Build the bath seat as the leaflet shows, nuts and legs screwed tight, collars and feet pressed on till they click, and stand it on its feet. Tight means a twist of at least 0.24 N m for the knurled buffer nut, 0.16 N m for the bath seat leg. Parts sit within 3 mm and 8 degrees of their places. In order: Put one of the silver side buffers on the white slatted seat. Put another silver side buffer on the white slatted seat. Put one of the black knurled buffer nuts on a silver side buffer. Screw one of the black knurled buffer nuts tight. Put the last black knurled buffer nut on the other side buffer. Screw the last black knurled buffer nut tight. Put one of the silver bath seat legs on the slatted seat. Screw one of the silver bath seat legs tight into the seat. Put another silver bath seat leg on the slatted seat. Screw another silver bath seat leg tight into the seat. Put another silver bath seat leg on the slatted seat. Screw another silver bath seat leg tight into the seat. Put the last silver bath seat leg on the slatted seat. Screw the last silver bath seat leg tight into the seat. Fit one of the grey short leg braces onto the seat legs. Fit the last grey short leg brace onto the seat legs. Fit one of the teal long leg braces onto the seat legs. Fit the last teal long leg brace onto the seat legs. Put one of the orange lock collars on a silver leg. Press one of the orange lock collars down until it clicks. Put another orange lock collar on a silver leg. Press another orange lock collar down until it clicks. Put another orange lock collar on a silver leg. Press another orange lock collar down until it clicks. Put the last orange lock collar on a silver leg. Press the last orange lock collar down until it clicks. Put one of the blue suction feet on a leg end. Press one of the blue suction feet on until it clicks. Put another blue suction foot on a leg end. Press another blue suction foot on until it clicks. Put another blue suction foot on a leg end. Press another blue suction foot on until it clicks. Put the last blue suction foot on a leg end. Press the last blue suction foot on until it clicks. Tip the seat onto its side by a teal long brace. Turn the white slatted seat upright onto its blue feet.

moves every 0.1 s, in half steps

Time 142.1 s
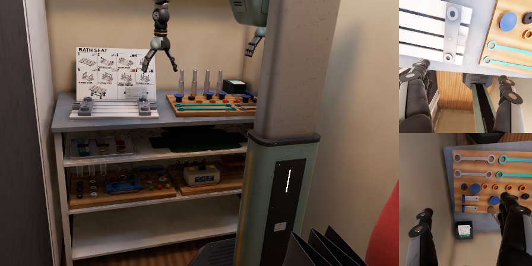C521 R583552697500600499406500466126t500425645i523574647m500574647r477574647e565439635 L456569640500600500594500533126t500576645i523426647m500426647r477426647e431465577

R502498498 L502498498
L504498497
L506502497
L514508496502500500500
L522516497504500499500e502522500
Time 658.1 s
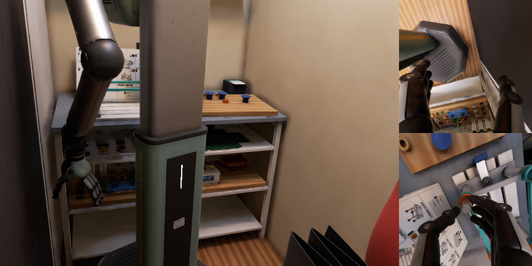C521 R439575667500600501498501400025t500480644i523516645m500522646r477517646e505473659 L402658497498600498400498505126t500576645i523426647m500426647r477426647e442533451

R583466515500516500500t500488501i500514501m500513501r500514501
R611506523500522500500t500490500i500512501r500511501
R628532527500524500500m500505500r500507500e597504475
R628542527500524500500t500496500m500501500 L500500500
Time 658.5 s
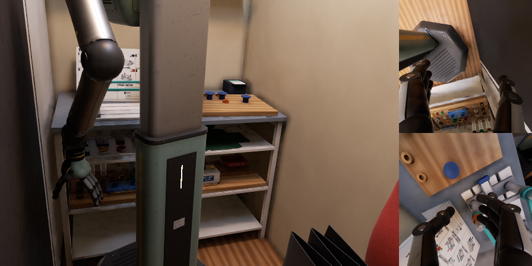C521 R461574672500600501483501401048t500469645i523530646m500534647r477530647e525471655 L402658497498600498400498505126t500576645i523426647m500426647r477426647e442533451

R619542526500524500500m500499500r500502500
R619544524500522498500m500498500
R619542524500522500500t500499500
R621544524500524500500
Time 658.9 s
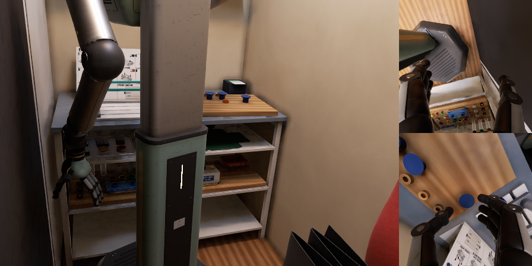C521 R487584679500600500466500406048t500467645i523532647m500533647r477532647e542474648 L402658497498600498400498505126t500576645i523426647m500426647r477426647e442533451

R625546525500524500500
R621544526502524500500
R625544525502524500500
R619542524502522500500
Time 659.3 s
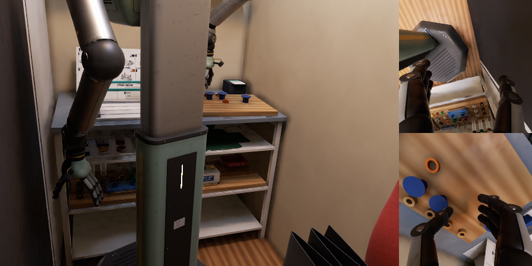C521 R515595686500600500449500414048t500467645i523532647m500533647r477532647e552476641 L403658497498600498400498505126t500576645i523426647m500426647r477426647e442533451

R611538523502522500500
R603536523502520500500
R582528518500516500500
R554518510500510500500
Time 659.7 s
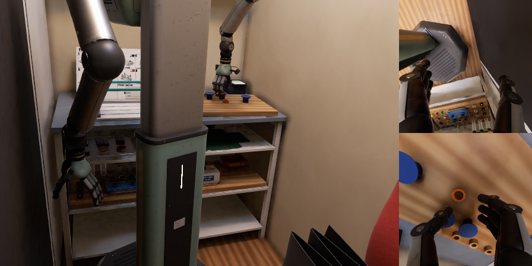C521 R537603691499600500437500422048t500466645i523532647m500533647r477532647e553478639 L403658497498600498400498505126t500576645i523426647m500426647r477426647e442533451

R529508504502506498500
hold
R500498498
hold
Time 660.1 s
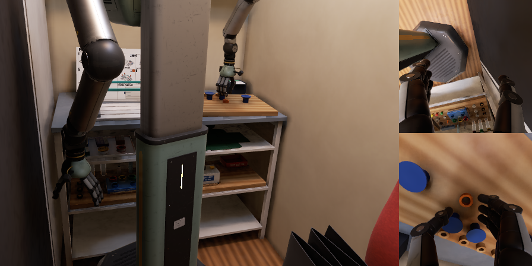C521 R541604692500600501435501424048t500466645i523532647m500533647r477532647e553479639 L402658497498600498400498505126t500576645i523426647m500426647r477426647e442533451

hold
R498512498e487500510
R500526498498500502500
R498532500
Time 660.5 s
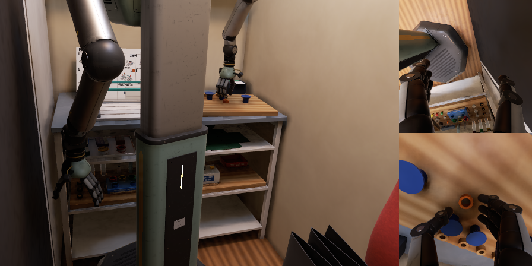C521 R540607692500600500435500424048t500466645i523532647m500533647r477532647e551480641 L403658497498600498400498505126t500576645i523426647m500426647r477426647e442533451

R502534498
R500528498
R500522498
R500512498
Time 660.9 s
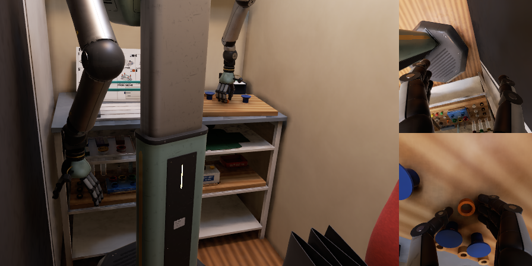C521 R541614692499600499435499424048t500466645i523532647m500533647r477532647e547484643 L402658497498600498400498505126t500576645i523426647m500426647r477426647e442533451

hold
hold
Rt500501500i500499500m500499500r500499500
Rt500505500i500496500m500495500r500495500
Rt500508500i500492500m500492500r500492500
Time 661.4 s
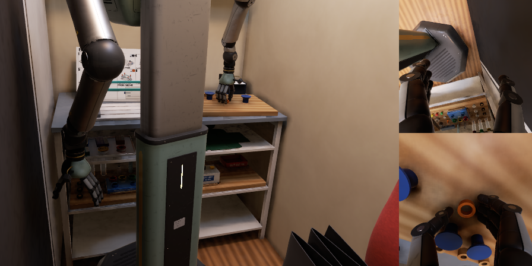C521 R541615692499600500435499424045t500468645i523530647m500530647r477530647e547484643 L402658497498600498400498505126t500576645i523426647m500426647r477426647e442533451

Rt500511500i500489500m500489500r500489500
Rt500512500i500488500m500488500r500488500
Rt500512500i500489500m500488500r500489500
Rt500505498i500499499m500497499r500499499
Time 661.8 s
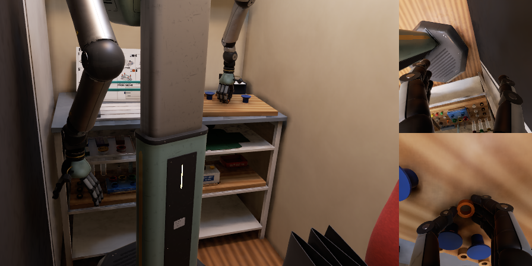C521 R541615692499600500435499424030t500476646i523517647m500524648r477517647e547484643 L402658497498600498400498505126t500576645i523426647m500426647r477426647e442533451

Rt500512495i500498498m500493497r500498498
Rt500519491i500496497m500488495r500496497
R498488498
R500474498t500518493i500493498m500481494r500493498
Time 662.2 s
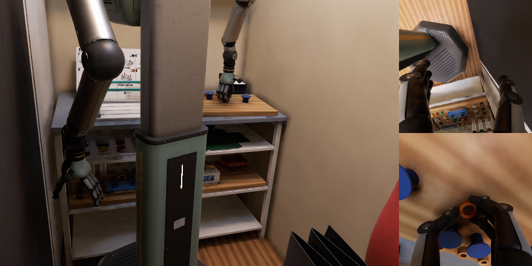C521 R541613692499600500435499424028t500482643i523515644m500528647r477514644e547484643 L402658497498600498400498505126t500576645i523426647m500426647r477426647e442533451

R500468498t500515494i500494499m500477493
R499472496t500514495m500476493
R500480498t500515495m500475493
R500492498m500475492r500499500
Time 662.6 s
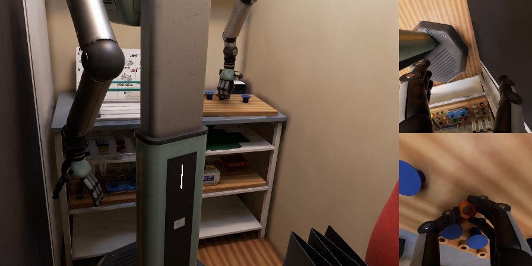C521 R541609692499600500435499424028t500482643i523512644m500527648r477511643e550481641 L402658497498600498400498505126t500576645i523426647m500426647r477426647e442533451

hold
hold
R491478491500496500500
R477456483500492500500
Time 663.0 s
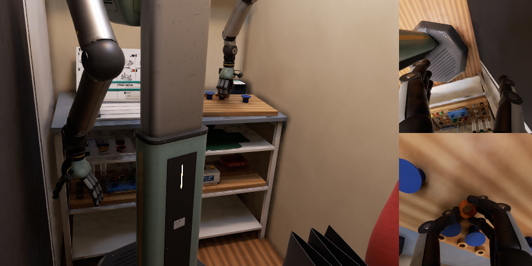C521 R539606691499600500437499423028t500481644i523512644m500527648r477510644e551480641 L402658497498600498400498505126t500576645i523426647m500426647r477426647e442533451

R452444467500486498500
R429442448500478498500
R412444439498472500500
R403450434496468501500
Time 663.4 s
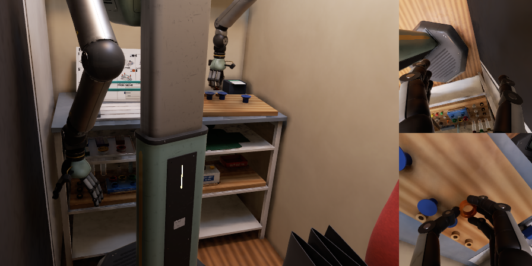C521 R523593680500600499451499413028t500481644i523512644m500527648r477510644e558475635 L402658497498600498400498505126t500576645i523426647m500426647r477426647e442533451

R394456431496466501500
R396460431496466501500
R394460429496466501500
R392460428498466500500
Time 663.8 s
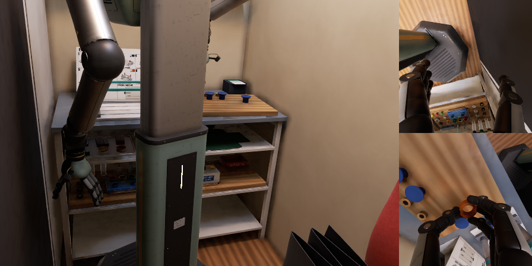C521 R501584665500600498476498403028t500481644i523512644m500527648r477510644e557474637 L402658497498600498400498505126t500576645i523426647m500426647r477426647e442533451

R392460430498466500500e457494539
R396460431496468501500
R392458430496466501500
R396462427496466499500
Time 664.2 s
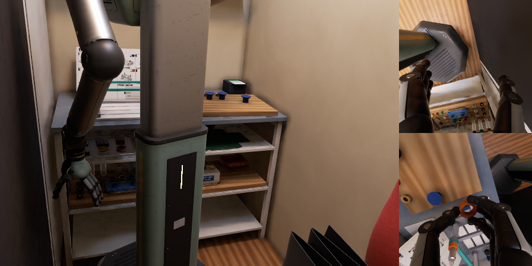C521 R478576649501600496501496400028t500481644i523512644m500527648r477510644e545473646 L402658497498600498400498505126t500576645i523426647m500426647r477426647e442533451

R392462428498466498500e401490556
R394464429498466500500
R403476434498468500500e383484542
R414488438498472498500e382482532
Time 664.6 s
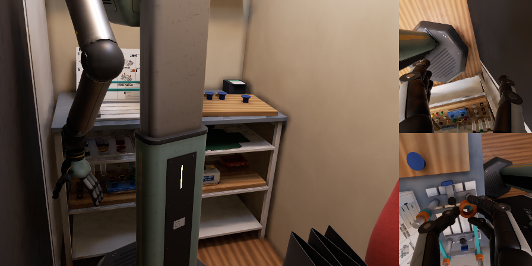C521 R456570634503600496526495404028t500481644i523512644m500527648r477510644e522471656 L402658497498600498400498505126t500576645i523426647m500426647r477426647e442533451

R436504455498480498500e406492521
R464518475498488500500
R486514488
R499504494
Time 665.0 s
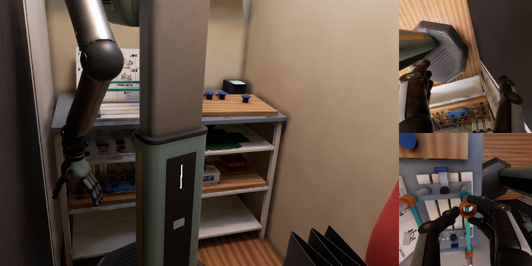C521 R449572629504600495533494406028t500481644i523512644m500527648r477510644e507471659 L402658497498600498400498505126t500576645i523426647m500426647r477426647e442533451

hold
hold
hold
R502502498498500502500
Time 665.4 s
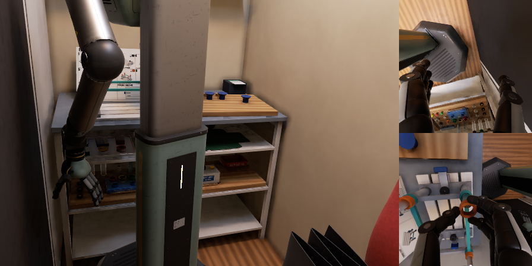C521 R449573629503600495533494406028t500481644i523512644m500527648r477510644e507471659 L402658497498600498400498505126t500576645i523426647m500426647r477426647e442533451

R504508499499500504500
R506510499501500504500
R504510497
R500508498500500502500t500515494m500475491
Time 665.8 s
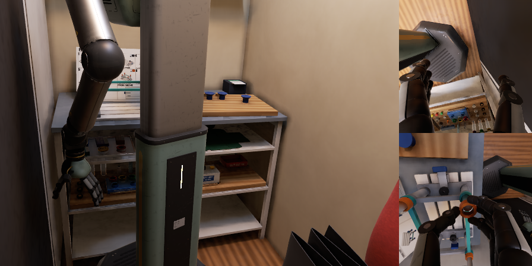C521 R450575629501600494534494406028t500481644i523512644m500527648r477510644e510472659 L402658497498600498400498505126t500576645i523426647m500426647r477426647e442533451

R500510498
R502510498
R502510498
R502510498
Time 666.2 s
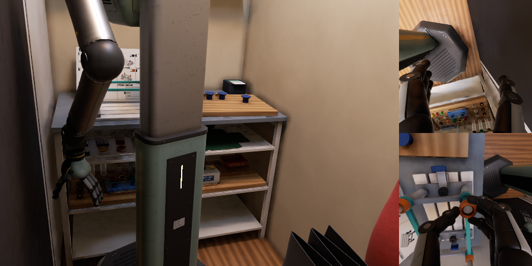C521 R450578629501600494533494406028t500481644i523512644m500527647r477510644e510474659 L402658497498600498400498505126t500576645i523426647m500426647r477426647e442533451

R502510498
R502510498
R502510498
R502510498
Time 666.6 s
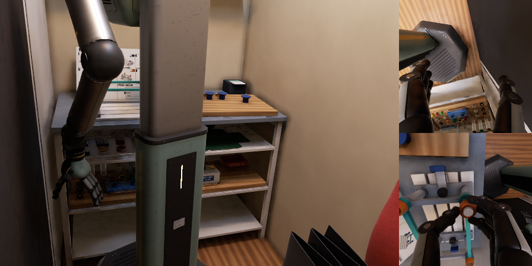C521 R450580629501600494534494406028t500481644i523512644m500527647r477510644e509475659 L402658497498600498400498505126t500576645i523426647m500426647r477426647e442533451

R502510498
R502510498
R502510498
R502510498
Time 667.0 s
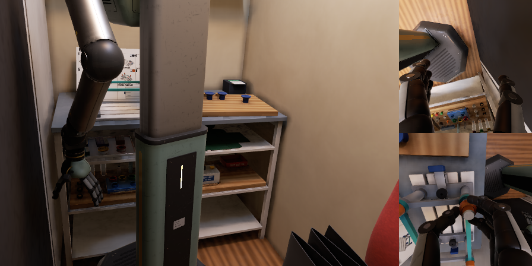C521 R450582629501600494533494406028t500481644i523512644m500527647r477510644e509477659 L402658497498600498400498505126t500576645i523426647m500426647r477426647e442533451

R502510498
R502512498
R502510498
R502510498
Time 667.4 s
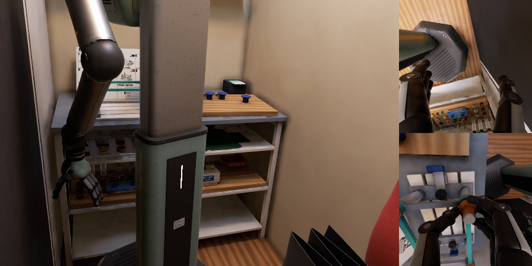C521 R450585629501600494533494406028t500481644i523512644m500527647r477510644e509478658 L402658497498600498400498505126t500576645i523426647m500426647r477426647e442533451

R502510498
Rt500514495m500474491r500501501
hold
hold
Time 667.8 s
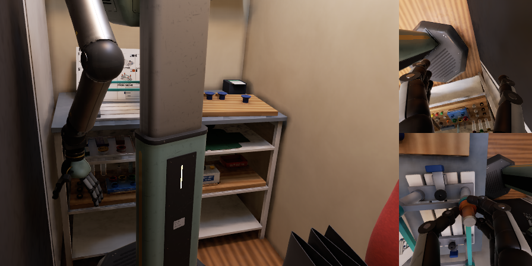C521 R450586629501600494534494406028t500481644i523511644m500527647r477511644e508479658 L402658497498600498400498505126t500576645i523426647m500426647r477426647e442533451

Rt500511497i500498499m500482495
R502498498t500503499i500499500m500495499r500500499
Rt500500499i500501500m500501500r500501500
R500496500t500500499
Rt500500499i500502500m500501500r500502500
R502494498t500499500r500502500
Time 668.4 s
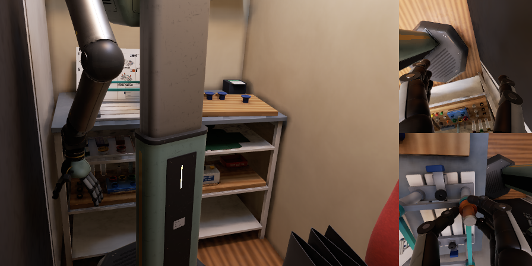C521 R450586629501600494533494406032t500479644i523513644m500529647r477511644e508479658 L402658497498600498400498505126t500576645i523426647m500426647r477426647e442533451

R503488493504500501500t500496500i500504500m500502500r500505500
R503482491506500501500t500491500i500513501m500506499r500514501
R502482490508500501500t500488501i500515502m500507499r500520502
R500484490506500501500m500504499r500517502
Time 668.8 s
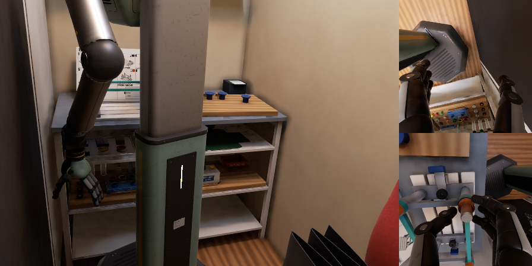C521 R450583628500600498533498406043t500473644i523522645m500533647r477522645e508477659 L402658497498600498400498505126t500576645i523426647m500426647r477426647e442533451

R501490494504500501500t500495501m500501500r500508502
Ri500504501m500498500
Rm500497500
Rm500496500
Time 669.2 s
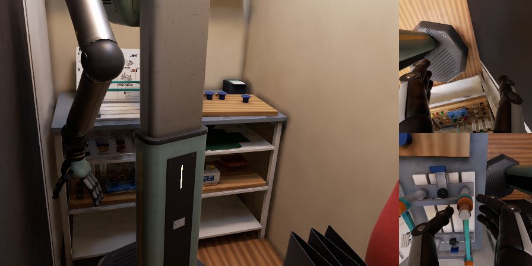C521 R450582628499600500533500406048t500468645i523529647m500534647r477530647e508477659 L402658497498600498400498505126t500576645i523426647m500426647r477426647e442533451

R500498498m500496500
hold
hold
R501500496
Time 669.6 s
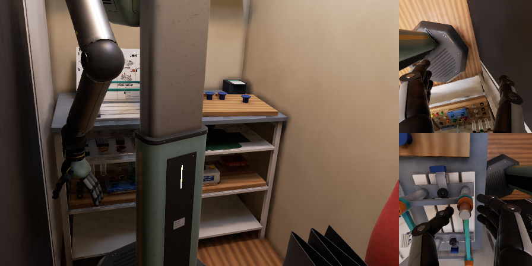C521 R450582628499600500533500406045t500468645i523530647m500530647r477530647e508477659 L402658497498600498400498505126t500576645i523426647m500426647r477426647e442533451

hold
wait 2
Rt500504500i500496500m500496500r500496500
Rt500507500i500493500m500493500r500493500
Rt500511500i500490500m500490500r500490500
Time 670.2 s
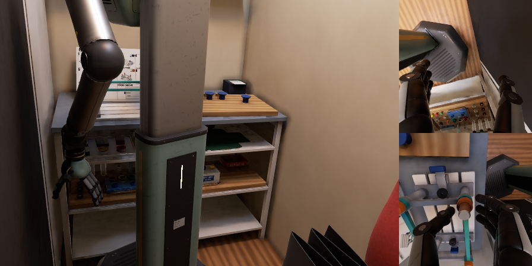C521 R450582628499600500533500406037t500471645i523526647m500526647r477526647e508477659 L402658497498600498400498505126t500576645i523426647m500426647r477426647e442533451

Rt500512500i500489500m500489500r500489500
Rt500504499i500498500m500498500r500498500
Rt500501500i500499500m500499500r500499500
Rt500501500i500498500m500498500r500498500
Rt500503499m500498499r500498499
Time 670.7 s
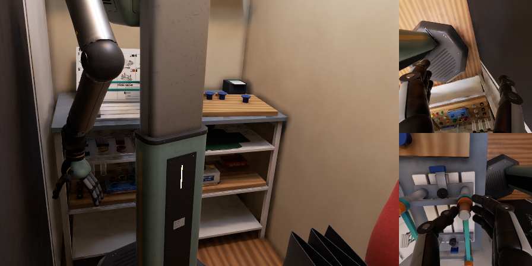C521 R450582628499600500533500406025t500478645i523520647m500520647r477520647e508477659 L402658497498600498400498505126t500576645i523426647m500426647r477426647e442533451

Rt500507498i500496499m500496499r500496499
Rt500509497i500496499m500496499r500496499
Rt500509497
Ri500497499m500497499r500497499
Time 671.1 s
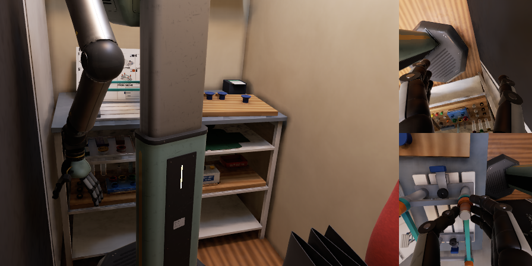C521 R450582628499600500533500406019t500481644i523516646m500517646r477516646e508477659 L402658497498600498400498505126t500576645i523426647m500426647r477426647e442533451

R501500496m500496499
R501504496
R501508496t500507498r500499500
R501512496i500499500
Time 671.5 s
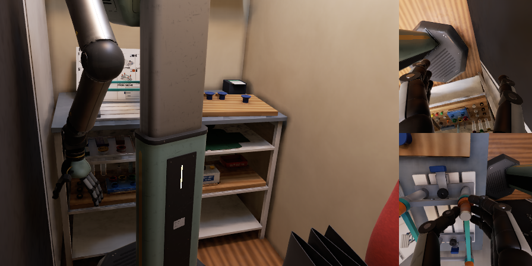C521 R450582628499600500533500406018t500482644i523514645m500517646r477514645e508478659 L402658497498600498400498505126t500576645i523426647m500426647r477426647e442533451

R503514495m500495499
R503518495m500496499
R503522495m500496500
R503526495t500507498
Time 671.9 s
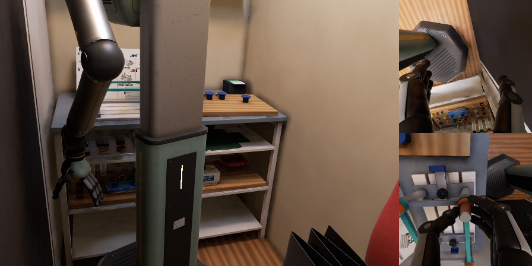C521 R450583628499600500533500406018t500482644i523513645m500517644r477514645e508478659 L402658497498600499400498505126t500576645i523426647m500426647r477426647e442533451

R503528495
R500500500
R502500498
R502504498
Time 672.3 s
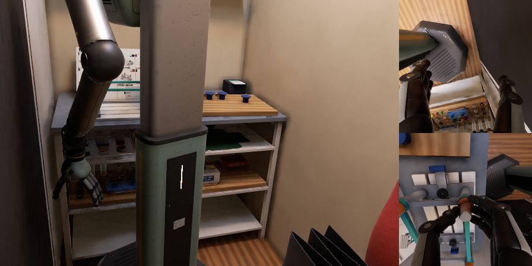C521 R450583628500600499533500406018t500482644i523513645m500517645r477514645e508478658 L402658497498600498400498505126t500576645i523426647m500426647r477426647e442533451

hold
hold
hold
R501502496t500506498
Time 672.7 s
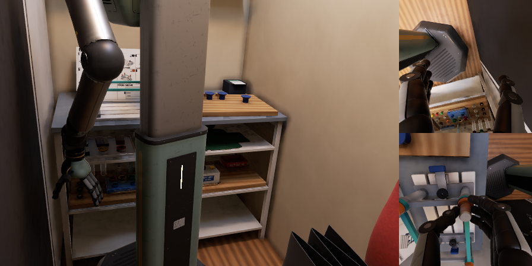C521 R450583628499600499533500406018t500482644i523513645m500517645r477514645e508478659 L402658497498600498400498505126t500576645i523426647m500426647r477426647e442533451

Rt500503499m500498500
R501500496t500500499m500501500
R501496496t500499500i500501500r500501500
R501474496i500502500m500502500r500502500
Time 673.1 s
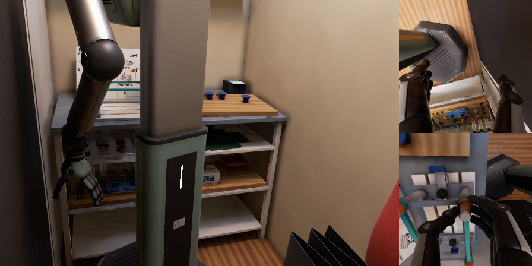C521 R450583628500600499533500406020t500480644i523513645m500518646r477514645e508478659 L402658497498600498400498505126t500576645i523426647m500426647r477426647e442533451

R502450500502500500500t500499500
R511438517t500498500i500503500m500503500r500503500
R522440539t500494500i500508501m500506501r500508501
R536468565500500498500t500491500i500513501m500510501r500512501
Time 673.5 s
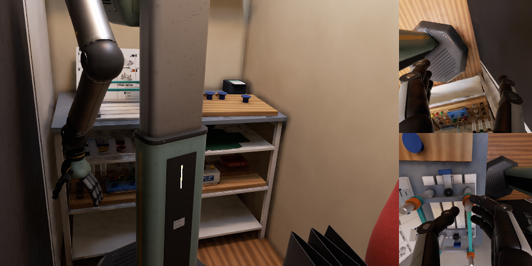C521 R453571632499600501533501406025t500478645i523517646m500520646r477517645e515471658 L402658497498600498400498505126t500576645i523426647m500426647r477426647e442533451

R545506584t500488500i500515501m500513501r500514501e564492484
R551526591t500487500i500515500m500514500r500514500e562498482
R548532590t500486500i500514500m500514500r500514500
R546538586t500486500i500513500m500513500r500513500
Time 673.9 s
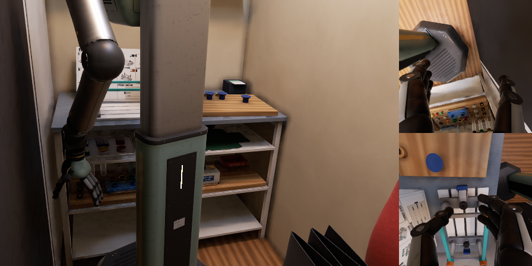C521 R462575652500600500534500406052t500465645i523533646m500535646r477533646e528471654 L402658497498600498400498505126t500576645i523426647m500426647r477426647e442533451

R546542586t500490500r500510500
R543546582i500506500m500504500
R542554578
R539564569
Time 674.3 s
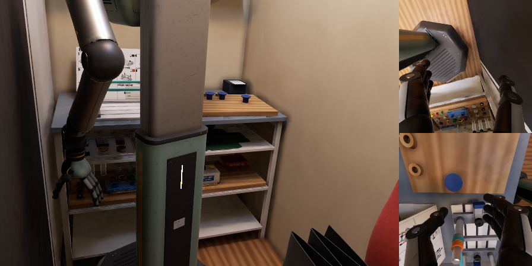C521 R472586671500600500534500406069t500456645i523542647m500543647r477542646e531475653 L402658497498600498400498505126t500576645i523426647m500426647r477426647e442533451

R531570554
R520564535e475522508
R506546515
R500524502
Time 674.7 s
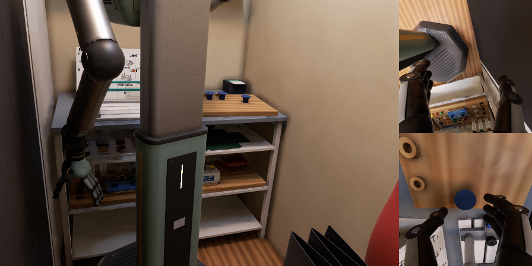C521 R476600680500600500534500406070t500456645i523543646m500543647r477543646e527479654 L402658497498600498400498505126t500576645i523426647m500426647r477426647e442533451

R501506496
hold
hold
R502518498
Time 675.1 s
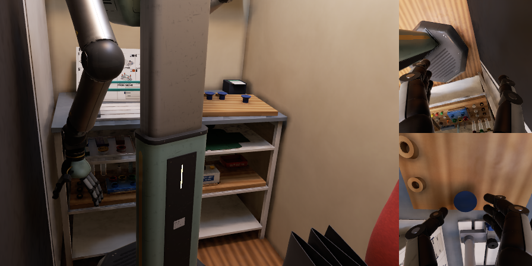C521 R476601680500600500533500406070t500456645i523543646m500543647r477543646e527480654 L402658497498600498400498505126t500576645i523426647m500426647r477426647e442533451

R504536497
R504544497
R500544498
R500536498
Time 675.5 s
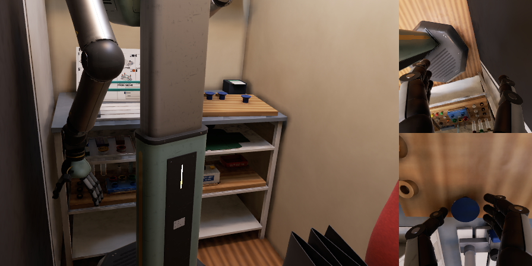C521 R477610680500600500533500406070t500456645i523543646m500543647r477543646e523485654 L402658497498600498400498505126t500576645i523426647m500426647r477426647e442533451

R499524496
R499512496
hold
R500498498
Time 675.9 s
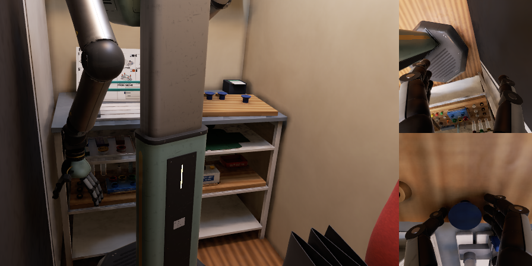C521 R477614680500600500533500406070t500456645i523543646m500543647r477543646e522487654 L402658497498600498400498505126t500576645i523426647m500426647r477426647e442533451

hold
Rt500502500i500498500m500498500r500498500
Rt500506500i500495500m500495500r500494500
Rt500509500i500491500m500491500r500491500
Rt500511500i500489500m500489500r500489500
Rt500512500i500488500m500488500r500488500
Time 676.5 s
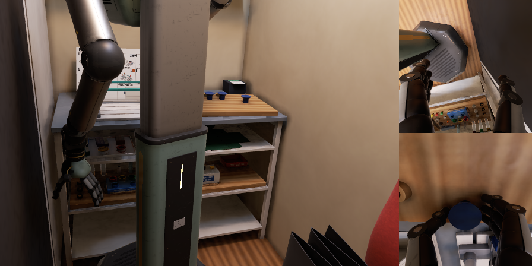C521 R477614680500600500533500406056t500462645i523536647m500536647r477535646e522487654 L402658497498600498400498505126t500576645i523426647m500426647r477426647e442533451

Rt500512500i500488500m500488500r500488500
Rt500512500i500488500m500488500r500488500
Rt500505500i500488500m500488500r500489500
Rt500501500i500501500m500501500r500501500
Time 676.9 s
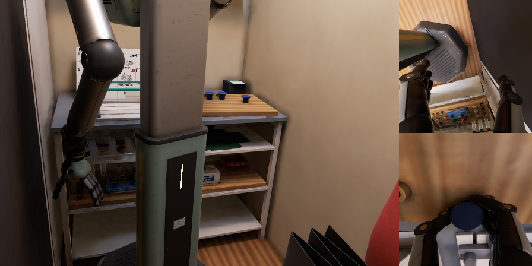C521 R477614680500600500533500406033t500473645i523522647m500525647r477522646e522487654 L402658497498600498400498505126t500576645i523426647m500426647r477426647e442533451

Rt500503499i500501500m500499499r500502500
Rt500509497i500501499m500497498r500501499
Rt500511497i500497499m500494498r500497499
R500496498t500509497i500496498m500493498
